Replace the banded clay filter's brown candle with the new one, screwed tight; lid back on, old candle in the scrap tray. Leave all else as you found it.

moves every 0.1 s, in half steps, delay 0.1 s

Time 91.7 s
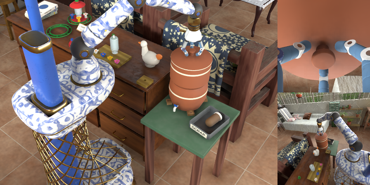C542 R569764624504600504590495544048t500467646i527516646m473516646e495673597

R500488500
R500476500
R500458500
R496444498
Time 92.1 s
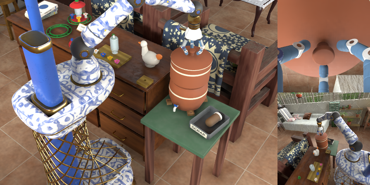C542 R569760624504600504590495543051t500466647i529517646m471517646e494671596

R479434493
R462432486
R452440484
R455452483
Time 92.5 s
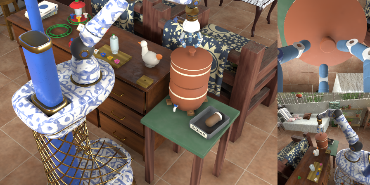C542 R562747622505600504590494543051t500466647i529517646m471517646e486662594

R466468488
R479478493
R490490498
R496496498
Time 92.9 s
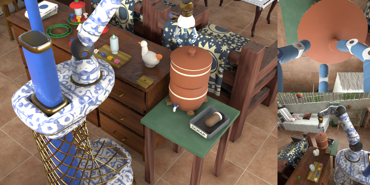C542 R557742620505600504590494543051t500466647i529517646m471517646e481658592

hold
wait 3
R502500501
hold
hold
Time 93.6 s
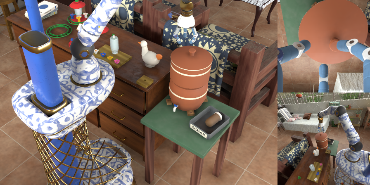C542 R557742620504600503590495543051t500466647i529517646m471517646e481658592

hold
hold
hold
hold
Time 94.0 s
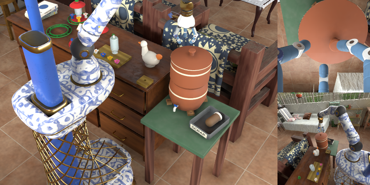C542 R557742620504600503590495543051t500466647i529517646m471517646e481658592

hold
hold
hold
hold
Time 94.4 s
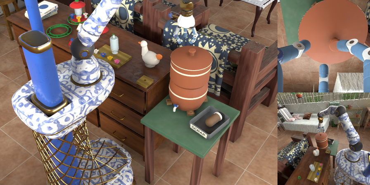C542 R557742620504600503590495543051t500466647i529517646m471517646e481658592

done
